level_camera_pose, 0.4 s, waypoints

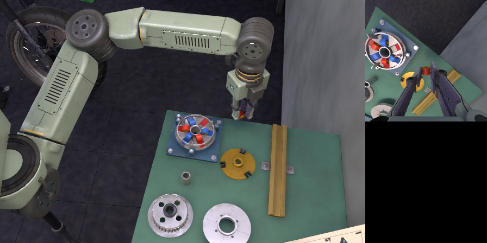R 144 737 554, 0 100 0, 89 -1 45, 19. Base. Camera 1694, -1 82 58, 100 1 0
R536684388500600500589499545019 B500500500

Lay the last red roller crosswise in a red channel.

R520685390500600500573500569015
